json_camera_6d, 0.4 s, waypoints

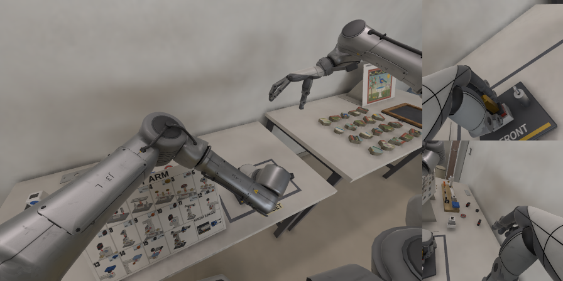R 302 -153 602, -23 82 53, -94 -33 12, 104, tips 9 -10 133, 25 112 135, 6 113 135, -11 113 131. L 161 190 670, 1 72 70, 40 64 -66, 15, tips 16 -35 134, 25 -66 135, 6 -66 135, -11 -47 60. Base. Camera 637, 0 -75 -66
{"right": {"position": [0.302, -0.153, 0.602], "rotation": [-0.272, 0.469, -0.840, -0.936, -0.333, 0.117], "gripper": 0.104, "thumb": [0.009, -0.010, 0.133], "index": [0.025, 0.112, 0.135], "middle": [0.006, 0.113, 0.135], "ring": [-0.011, 0.113, 0.131]}, "left": {"position": [0.161, 0.190, 0.670], "rotation": [0.918, -0.282, 0.280, 0.397, 0.636, -0.662], "gripper": 0.015, "thumb": [0.016, -0.035, 0.134], "index": [0.025, -0.066, 0.135], "middle": [0.006, -0.066, 0.135], "ring": [-0.011, -0.047, 0.060]}, "base": [0.000, 0.000, 0.000]}

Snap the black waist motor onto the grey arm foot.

{"right": {"position": [0.302, -0.153, 0.602], "rotation": [-0.272, 0.469, -0.840, -0.936, -0.332, 0.117], "gripper": 0.104, "thumb": [0.009, -0.010, 0.133], "index": [0.025, 0.112, 0.135], "middle": [0.007, 0.113, 0.135], "ring": [-0.011, 0.113, 0.131]}, "left": {"position": [0.161, 0.187, 0.668], "rotation": [0.917, -0.283, 0.281, 0.399, 0.636, -0.661], "gripper": 0.019, "thumb": [0.016, -0.033, 0.134], "index": [0.025, -0.069, 0.135], "middle": [0.005, -0.069, 0.135], "ring": [-0.011, -0.047, 0.060]}, "base": [0.000, 0.000, 0.000]}
